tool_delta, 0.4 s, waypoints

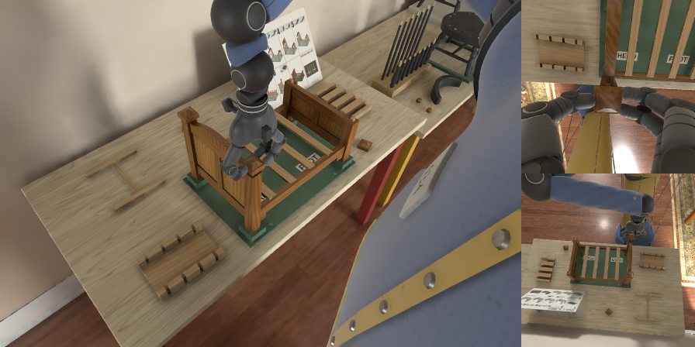R -4 637 554, 1 100 1, 74 -2 68, 36, tips 0 -30 158, 15 28 160, -15 28 160. Base. Camera 1694, 2 77 64, 100 -2 0

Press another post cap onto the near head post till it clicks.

R500500503500500500485t500514494i500488495m500488495 B500500500
